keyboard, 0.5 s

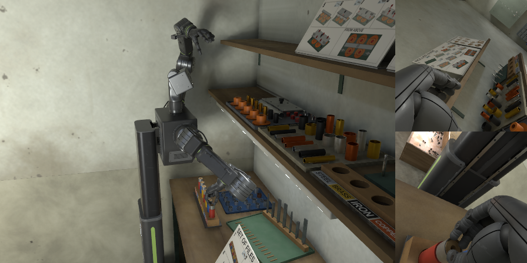R 56 890 1494, 0 100 0, -97 0 23, 9, tips 13 29 103, 20 52 105, 5 50 103, -8 34 54, -18 33 49. L 27 115 1534, 42 80 -44, -37 59 72, 81, tips 13 10 103, 18 -89 104, 3 -90 105, -11 -90 102, -24 -88 86. Base. Camera 1816, -1 32 95, 100 2 0

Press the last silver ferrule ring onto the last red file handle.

R> a1 f10 x1 thumb 0 -2 1 index 0 2 0
